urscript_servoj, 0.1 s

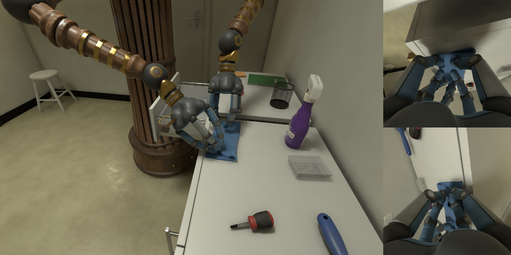R joints 49 76 -117 91 24 -25 -72, 863 -199 833, 70 32 -64, -71 45 -55, 0, tips 0 -7 179, 11 0 181, 3 11 182, -12 -3 181. L joints 13 91 -124 85 70 -33 -13, 778 -95 831, 34 -32 -88, 25 94 -24, 28, tips 0 24 178, 24 0 179, 0 -24 179, -24 0 179. Torso joints 352. Camera 1188 -504 1223, -67 45 -59, 56 83 -1
servoj([0.8542, 1.3320, -2.0380, 1.5925, 0.4263, -0.4303, -1.2645]) # right
rq_move(255) # right
set_thumb([0.000, -0.007, 0.179]) # right
set_index([0.011, 0.000, 0.181]) # right
set_middle([0.003, 0.011, 0.182]) # right
set_ring([-0.012, -0.003, 0.181]) # right
servoj([0.2226, 1.5885, -2.1728, 1.4900, 1.2199, -0.5759, -0.2244]) # left
rq_move(219) # left
set_thumb([0.000, 0.024, 0.178]) # left
set_index([0.024, 0.000, 0.179]) # left
set_middle([0.000, -0.024, 0.179]) # left
set_ring([-0.024, 0.000, 0.179]) # left
set_torso([0.352])

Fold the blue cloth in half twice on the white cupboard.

servoj([0.8761, 1.3589, -2.0720, 1.5783, 0.4218, -0.2944, -1.3052]) # right
set_thumb([0.000, 0.024, 0.154]) # right
set_index([-0.037, 0.000, 0.139]) # right
set_middle([0.000, -0.040, 0.140]) # right
set_ring([0.036, 0.000, 0.140]) # right
servoj([0.2210, 1.5872, -2.1733, 1.4883, 1.2187, -0.5758, -0.2243]) # left
set_thumb([0.000, 0.024, 0.179]) # left
set_index([0.028, 0.002, 0.182]) # left
set_middle([0.000, -0.024, 0.180]) # left
